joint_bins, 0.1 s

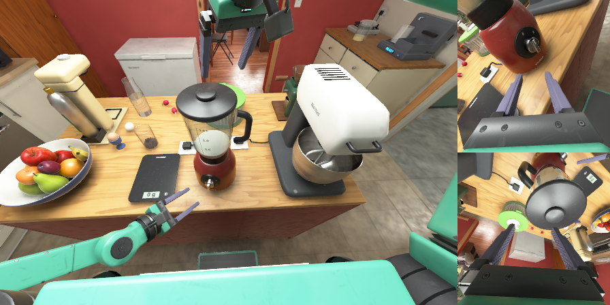R joints 137 29 -95 100 113 -82 49, 477 -11 1326, 42 18 -89, -40 91 0, 80. L joints 82 92 -146 131 -81 -21 -73, 328 119 962, 66 -55 -51, -74 -56 -36, 48. Torso joints 854. Camera 126 -3 1478, 60 -3 -80, -5 -100 0

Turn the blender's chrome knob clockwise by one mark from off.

128 128 128 128 128 128 128 255 109 113 134 125 131 98 133 134 128
